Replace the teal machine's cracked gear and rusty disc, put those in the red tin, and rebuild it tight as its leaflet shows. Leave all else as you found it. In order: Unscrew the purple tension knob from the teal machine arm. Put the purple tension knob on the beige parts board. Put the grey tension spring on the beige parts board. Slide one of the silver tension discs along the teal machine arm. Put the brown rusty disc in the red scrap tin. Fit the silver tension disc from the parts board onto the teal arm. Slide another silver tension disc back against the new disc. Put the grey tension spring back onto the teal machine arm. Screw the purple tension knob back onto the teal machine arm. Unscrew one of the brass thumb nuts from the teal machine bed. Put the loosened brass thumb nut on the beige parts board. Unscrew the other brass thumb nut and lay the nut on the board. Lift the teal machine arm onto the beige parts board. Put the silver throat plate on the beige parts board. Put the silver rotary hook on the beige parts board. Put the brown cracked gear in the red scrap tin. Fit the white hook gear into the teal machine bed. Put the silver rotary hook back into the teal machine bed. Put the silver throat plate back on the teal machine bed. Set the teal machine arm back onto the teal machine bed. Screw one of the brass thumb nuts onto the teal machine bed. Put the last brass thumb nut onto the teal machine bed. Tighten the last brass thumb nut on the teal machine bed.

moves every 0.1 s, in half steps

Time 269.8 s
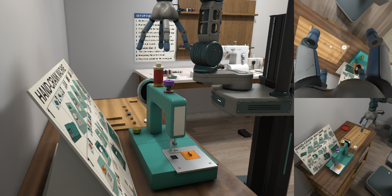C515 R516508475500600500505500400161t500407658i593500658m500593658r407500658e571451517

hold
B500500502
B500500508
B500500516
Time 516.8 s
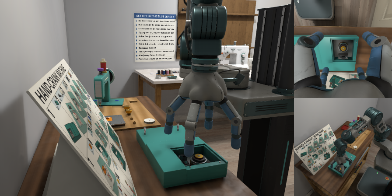C515 R532558379500600500452500413144t500419658i581500658m500582658r417500658e541459442

R500502500t500511500i488500500m500489500r511500500
R500504500t500511500i488500500m500489500r511500500
R500506500t500511500i488500500m500489500r511500500
R500508500t500511500i488500500m500489500r511500500
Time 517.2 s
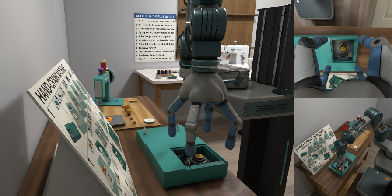C515 R532559379500600500452500413118t500432658i568500658m500569658r430500658e541459442

R500512500t500511500i488500500m500489500r511500500
R500516500t500511500i488500500m500489500r511500500
R501516502t500512500i488500500m500489500r511500500
R500510503t500512500i488500500m500489500r511500500
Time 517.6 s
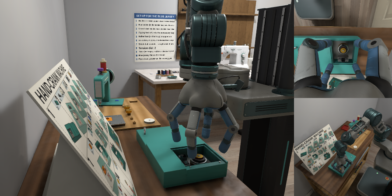C515 R533562379500600500452500413091t500447658i554500658m500557658r443500658e541460441

R498504501t500512500i488500500m500488500r512500500
Rt500512500i488500500m500488500r512500500
Rt500506500i489500500m500487500r513500500
Rt500506500i494500500m500494500r511500500
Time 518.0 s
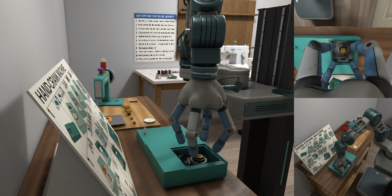C515 R532562379500600500452500413067t500459658i542500658m500545658r455500658e541460441

Rt500504500i496500500m500494500r506500500
Rt500503499i496500499m500496499r503500499
R502508499t500505500i495500500m500494500r506500500
R502518499t500505500i495500500m500494500
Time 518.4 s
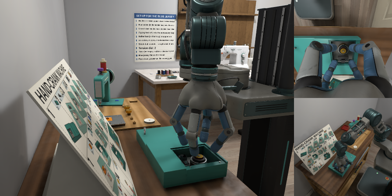C515 R532563379500600500452500413054t500464657i536500657m500537658r463500658e541460440

R502524499i496500500m500495500r505500500
R500524500t500503499i495500498m500494498r506500498
R500526500t500508497i488500496m500488496r512500496
R500526500t500501500i500500501m500499500r501500500
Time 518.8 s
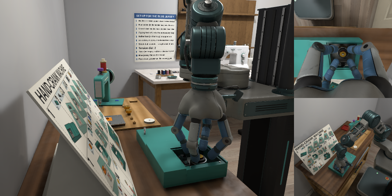C515 R533568379500600500452500413039t500471656i528500655m500528656r472500656e541462438

R500526500t500498501i503500501
R500524500
Ri503500501r497500501
R501506502
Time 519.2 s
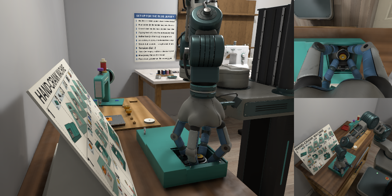C515 R532572378500600500451500413045t500468657i531500657m500532657r468500657e541464436

hold
Rt500509500i491500500m500490500r505500500
hold
Rt500504500i496500500m500495500r505500500
Rt500498500i502500500m500500499r502500500
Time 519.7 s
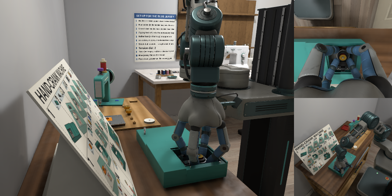C515 R533572379500600500452500413036t500473658i527500658m500528658r471500658e541464436

R500502500t500506497i492500497m500491496r507500497
Rt500511496i485500494m500484493r513500494
Rt500515494i479500491m500479491r518500492
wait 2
R500490500
R500478500
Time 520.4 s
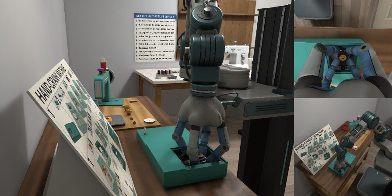C515 R533572379500600500452500412034t500473657i526500657m500527657r473500657e541464436

R500468500
R500458500
R497444505
R492436512
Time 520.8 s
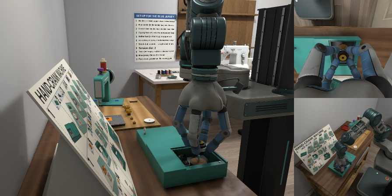C515 R532561379500600500452500412034t500473657i526500657m500527657r473500657e541460440

R477452535
R461472559
R451488578
R446496588
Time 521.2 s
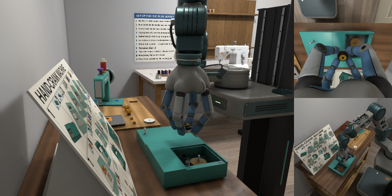C515 R524556393500600500452500413034t500473657i526500657m500527657r473500657e539455451

R444500589
R443500590e486490570
R443500590
R444500592
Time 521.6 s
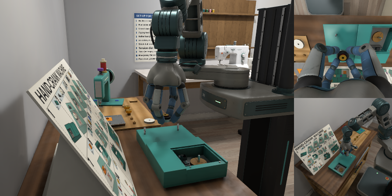C515 R513556409500600500452500413034t500474657i526500657m500527657r473500657e536452466

R444500589
R443500587
R443500590
R443500590
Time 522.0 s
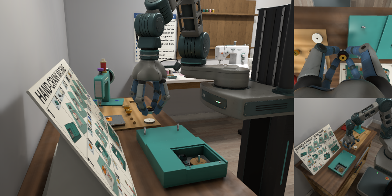C515 R500556431500600500452500412034t500474657i526500657m500527657r473500657e534450478

R444498589
R445500586
R453510574
R463526558
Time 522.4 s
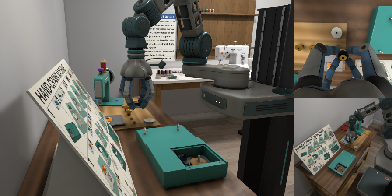C515 R490557448500600500452500412034t500474657i526500657m500527657r473500657e532449488

R479544534
R490556516
R498554504
R500544500
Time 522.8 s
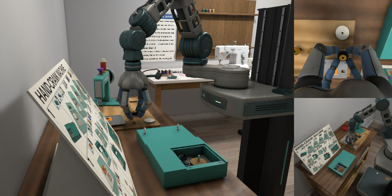C515 R488568451500600500452500412034t500474657i526500657m500527657r473500657e527453486

R500526500e493516495
Re500510503
hold
hold
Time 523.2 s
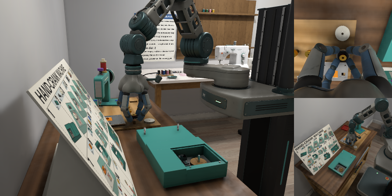C515 R488571452500600500452500413034t500474657i526500657m500527657r473500657e526455485

hold
R501504502
R501508504
R500510503
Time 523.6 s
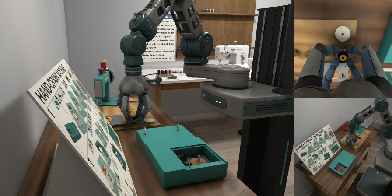C515 R488572452500600500452500413034t500474657i526500657m500527657r473500657e526455485

R500510503
R500510500t500512495m501480491
R500500500m501480491
Rm501480491r518500492
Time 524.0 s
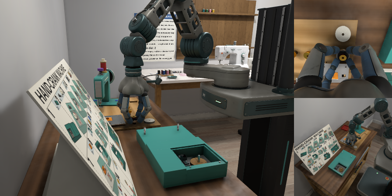C515 R487572452500600500452500413034t500474657i526500657m500527657r473500657e525455485

R500500500m501480491
Rm501480491
Rm501480491
Rm501480491
Rm501480491
Rm501480491
R498502501m501480491
Rm501480491
R497502500m501480491
R499502498m501480491
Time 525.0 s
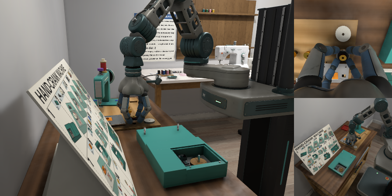C515 R487572452500600500452500412034t500474657i526500657m500527657r473500657e525455485

Rm502480491
R502502499m502480491
Rm502480491
R503502497m502480491
R504502499m502480491
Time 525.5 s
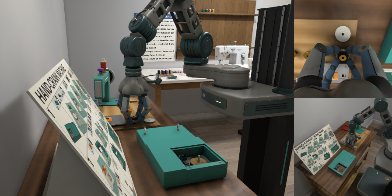C515 R488572452500600500451500413034t500474657i526500657m500527657r473500657e525455485

R503502500m502480491
R500500503m502480491
Rm502480491
R498500504m502480491
Rm502480491
Rm502480491
R497498503m502480491
Rm502480491
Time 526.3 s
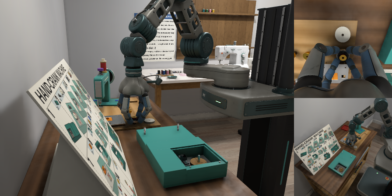C515 R488573452500600500452500412034t500474657i526500657m500527658r473500657e525455485

R498500501m502480491
Rm502480491
Rm502480491
Rm502480491
Rm502480491
R498502501m502480491
R498504501m502480491
R498504501m502480491
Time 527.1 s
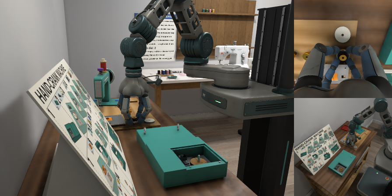C515 R488573452500600500452500412034t500474657i526500657m500527657r473500657e525456484

Rm502480491
Rm502480491
Rm502480491
R500500500m502480491
Rm502480491
Rm502480491
Rm502480491
Rm502480491
Rt500506498i490500496m501490496r509500496
Rt500501500i499500500m500501500r499500500
Rt500498500i502500500m500502500r498500500
Rt500496500i504500500m500504500r496500500
Rt500492500i508500500m500507500r493500500
Rt500492500i508500500m500507500r493500500
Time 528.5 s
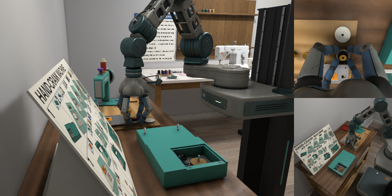C515 R488573452500600500451500413043t500469658i530500658m500531658r468500657e525456484

Rt500495500i505500500m500505500r496500500
Rt500499500m500502500
hold
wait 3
R498490501
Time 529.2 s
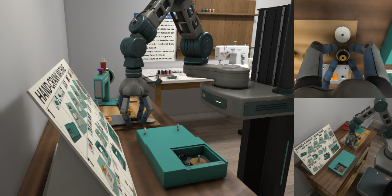C515 R488573452500600500452500413052t500465658i535500658m500536658r464500657e525456484

R498472501
R500448500
R503430497
R510430484
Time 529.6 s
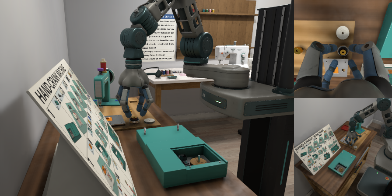C515 R488563452500600500452500413052t500465658i535500658m500536658r464500657e529451488

R523448462
R539472435
R552490416
R557498407
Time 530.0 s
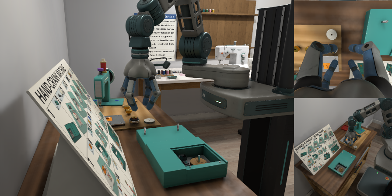C515 R495556440500600500451500413052t500465658i535500658m500536658r464500657e534449484

R559500406
R559500406
R559500406
R559500406
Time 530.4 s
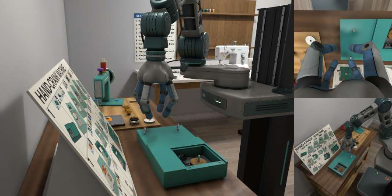C515 R506556422500600500451500413052t500465658i535500658m500536658r464500657e535450472

R559500406e511520441
R559500406e513518442
R559500408
R558500404
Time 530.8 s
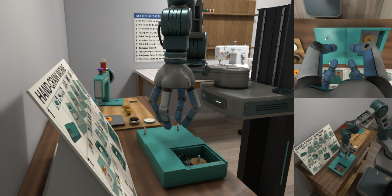C515 R520556399500600501451500413052t500465658i535500658m500536658r464500657e538454458

R559500406
R552506416
R544516431
R528526455
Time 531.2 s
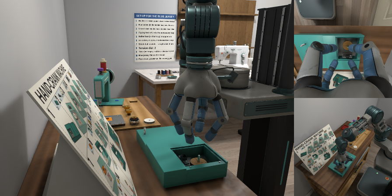C515 R531557381500600501451501413052t500465658i535500658m500536658r464500657e541458444

R512536480
R502534496
hold
hold
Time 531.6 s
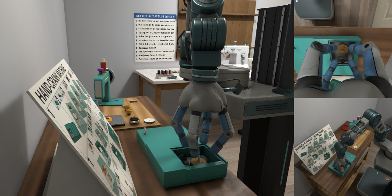C515 R533563378500600500452500413052t500465658i535500658m500536658r464500657e541461439

hold
hold
R500512500t500505500i495500500m500494500r505500500
R498524501
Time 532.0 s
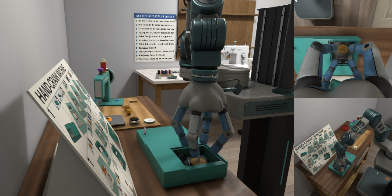C515 R533564379500600500452500413051t500466658i535500658m500535658r465500657e541461439

R498530501t500505500i495500500m500494500r505500500
R498530501t500505500i495500500m500495500r505500500
R500530500t500502499i498500499m500497499r502500499
R500526500t500505498i492500497m500492497r507500497
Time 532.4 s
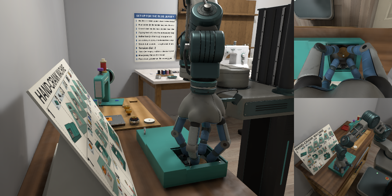C515 R532570379500600500452500413038t500472658i529500658m500529658r471500657e541464437

R500516500t500502499i497500499m500497499r502500499
Rt500505499i492500498m500492498r507500498
Rm500495498
Ri495500498
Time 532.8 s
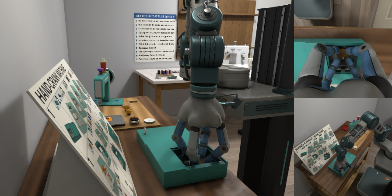C515 R532572379500600500452500413028t500476656i523500656m500522656r477500655e541464436

Rt500503499i495500498m500495498r504500499
Rt500504499i495500499m500495499r504500499
Ri494500498m500494498r505500499
Rt500504499i493500497m500493497r506500498
Rt500504498i492500496m500491496r507500497
Rt500505498i491500496m500490496r508500496
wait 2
R500492500
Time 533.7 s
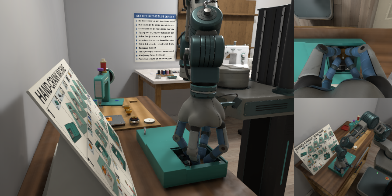C515 R532572379500600500452500412023t500479655i521500655m500521655r479500655e541464436

R500478500
R500460500t500503498i493500496m500492496r506500497
R498446501t500502499i495500497m500495497r504500498e502484530
R492432506500502500500e500478534
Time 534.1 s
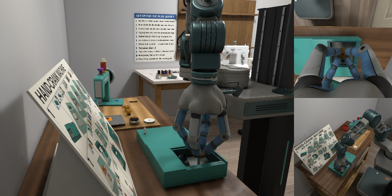C515 R532563379500600500451500413023t500479655i521500655m500520655r479500655e541461440

R481426518500504500500i494500498m500494497
R457442536498512501500t500504499i493500497m500493497r506500497
R434462556498520504500t500505498i491500496m500491496r508500496
R420474570500524503500m500490496
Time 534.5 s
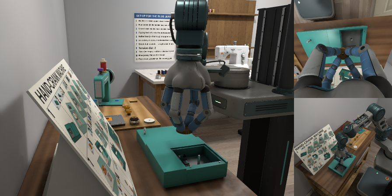C515 R524553386498600499444498417023t500479656i521500655m500520655r479500655e539455450

R418478570498524501500t500503498i493500497m500493497r506500497
R416480571497524503500t500502499i495500498m500495498r504500498
R416480574498524504500
R417480573500524503500
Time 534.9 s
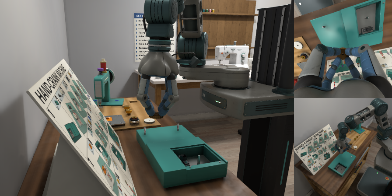C515 R504547403496600497429495430023t500479655i521500655m500521655r479500655e535452463

R418480570500524503500
R416480571498524504500
R414478572498524504500
R416478571498524504500
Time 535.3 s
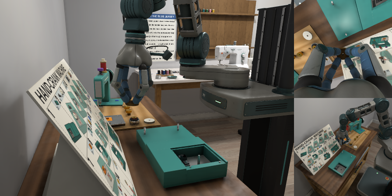C515 R489544417494600497419493442023t500479655i521500655m500521655r479500655e531450473

R416480571498522504500
R416480571498524504500
R416478571498524504500
R418480570498524504500e476510531
